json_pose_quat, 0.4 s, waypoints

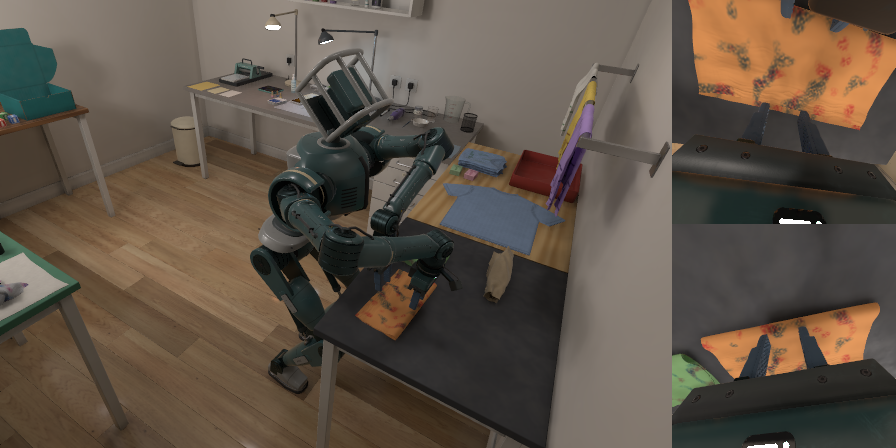R 423 -160 802, -8 1 -100, -8 -100 0, 41. L 310 -146 800, 12 0 -99, -8 -100 -1, 40. Base. Camera 579 -985 1592, -38 73 -57, 86 50 6
{"right": {"position": [0.423, -0.160, 0.802], "rotation": [0.001, -0.998, 0.041, 0.040], "gripper": 0.041}, "left": {"position": [0.310, -0.146, 0.800], "rotation": [0.001, -0.997, 0.041, -0.062], "gripper": 0.040}, "base": [0.000, 0.000, 0.000]}

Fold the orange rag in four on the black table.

{"right": {"position": [0.422, -0.160, 0.774], "rotation": [0.001, -0.998, 0.044, 0.040]}, "left": {"position": [0.311, -0.153, 0.776], "rotation": [0.002, -0.997, 0.041, -0.060]}}
